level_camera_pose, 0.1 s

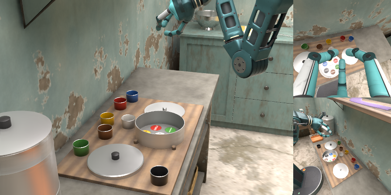R 60 318 1288, -53 71 47, 81 24 54, 22, tips 0 -19 153, 17 10 152, -17 10 152. Base. Camera 758, 0 42 91, 100 1 0
R515580572447571547581524554022t500500500i500500500m500500500 B500500500

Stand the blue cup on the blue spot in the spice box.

R515580572447571547581524554023
